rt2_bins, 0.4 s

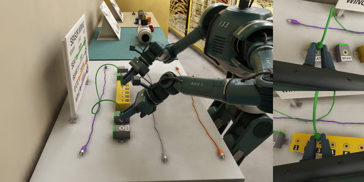R 519 1 90, 72 23 -65, 30 -95 -1, 13. L 517 290 91, 74 -14 -66, -19 -98 1, 14. Base. Camera 503 1040 568, -4 -89 -45, -100 4 0

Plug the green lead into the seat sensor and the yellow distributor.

0 128 128 126 128 128 128 255 128 128 126 128 128 128 255 128 128 128
